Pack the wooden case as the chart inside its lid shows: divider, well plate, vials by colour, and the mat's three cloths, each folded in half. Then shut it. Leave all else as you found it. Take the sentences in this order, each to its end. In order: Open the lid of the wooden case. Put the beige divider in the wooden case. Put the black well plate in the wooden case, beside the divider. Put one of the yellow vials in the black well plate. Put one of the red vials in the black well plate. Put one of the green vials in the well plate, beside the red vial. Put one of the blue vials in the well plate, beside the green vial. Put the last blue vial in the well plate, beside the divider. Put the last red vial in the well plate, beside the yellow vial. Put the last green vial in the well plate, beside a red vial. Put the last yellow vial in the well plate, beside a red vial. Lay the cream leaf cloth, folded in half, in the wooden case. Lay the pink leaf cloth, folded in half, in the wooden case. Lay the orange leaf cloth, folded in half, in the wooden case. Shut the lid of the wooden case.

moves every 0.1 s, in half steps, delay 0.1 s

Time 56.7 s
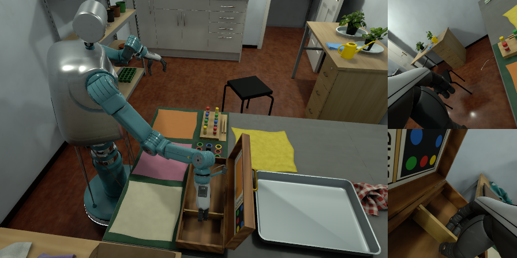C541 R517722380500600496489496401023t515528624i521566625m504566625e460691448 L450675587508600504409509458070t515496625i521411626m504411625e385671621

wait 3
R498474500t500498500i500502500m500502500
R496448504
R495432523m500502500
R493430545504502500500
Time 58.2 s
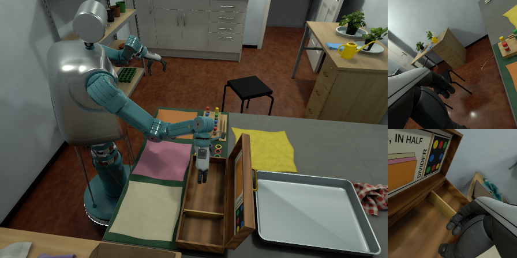C541 R516705416500600499487499401027t515526624i521568625m504568625e460690469 L450676587508600504409509458070t515496625i521411626m504411625e385671621

R512500601e487506510
R512502601e492500517
R512502601e497490541
R512502601502502500500e499480559
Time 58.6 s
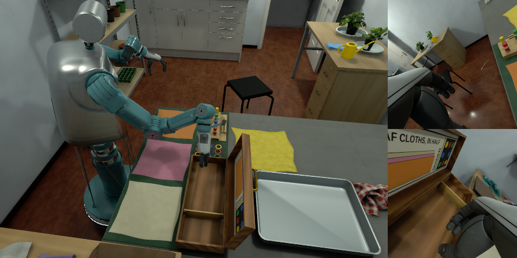C541 R519705438500600499487499401027t515526624i521568625m504568625e457690474 L450675587508600504409509458070t515496625i521411626m504411625e385671621

R514506601e499476559
R515512599
R519524596
R518532591e503480530
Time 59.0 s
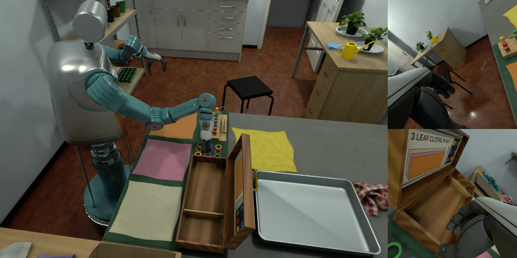C541 R521707459500600499486499401027t515526624i521568625m504568625e457685486 L450675587508600504409509458070t515496625i521411626m504411625e385671621

R516530571502502500500e506486517
R511522547e507490509
R505512526
hold
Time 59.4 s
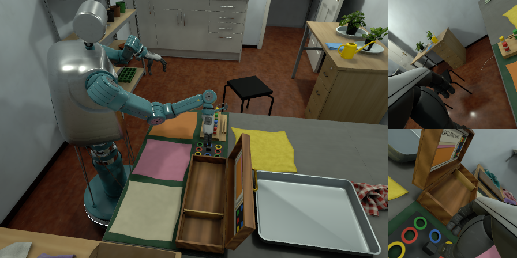C541 R525713474500600500485500401027t515526624i521568625m504568625e458682490 L450676587508600504409509458070t515496625i521411626m504411625e385671621

hold
hold
R502510500
R502520500e501506488
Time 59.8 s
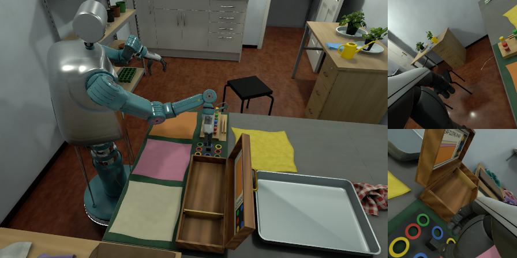C541 R525713475500600500485500401027t515526624i521568625m504568625e458682491 L450675587508600504409509458070t515496625i521411626m504411625e385671621

R502532498e502512480
R502538498e501514476
R502540500e501512476
R502538500e503510477
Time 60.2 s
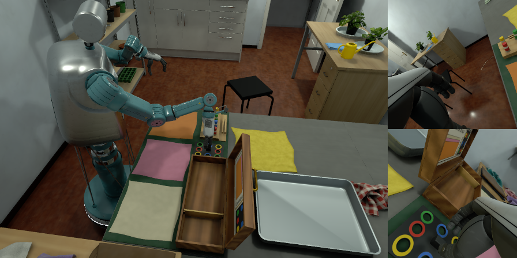C541 R525719475500600500485500401027t515526624i521568625m504568625e458684487 L450676587508600504409509458070t515496625i521411626m504411625e385671621

R502530500e502508482
R502522500e502506486
hold
R500504500
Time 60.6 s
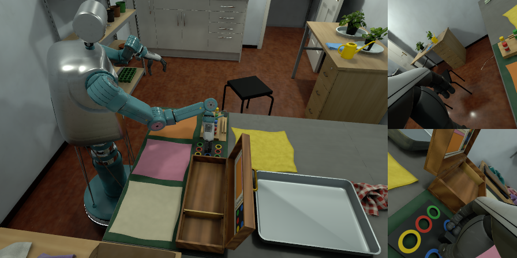C541 R526725475500600500485500401027t515526624i521568625m504568625e459685483 L450676587508600504409509458070t515496625i521411626m504411625e385671621

hold
hold
Rt501502500i500499500m500497500
Rt501505500i500497500m500495500
Rm500495500
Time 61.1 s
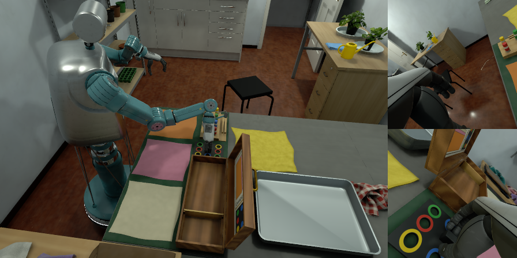C541 R526726475500600500485500401025t515527624i521568625m504567625e459685483 L450675587508600504409509458070t515496625i521411626m504411625e385671621

Rt500504500i500496500m500495500
Rt500503500i500497500m500495500
Rt500503500i500496500m500495500
Rt500503500i500496500m500494499
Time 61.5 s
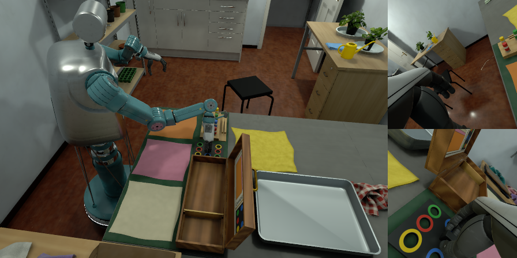C541 R526726475500600500485500401015t515532624i521563625m504561626e459685483 L450675587508600504409509458070t515496625i521411626m504411625e385671621

Rt500503500i500496500m500500499
Rt500499500i500496500
Ri500496500
Rt500505498i500498499m500497499
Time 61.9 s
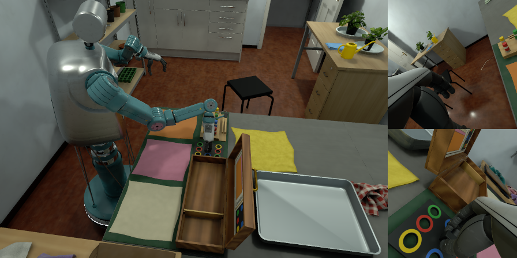C541 R526726475500600500485500401013t515532624i521559626m504560625e459685483 L450675587508600504409509458070t515496625i521411626m504411625e385671621

Rt501513496i500494497m500494498
Rt502520493i499489495m500493497
Rt502520493i499488496m500493498
hold
hold
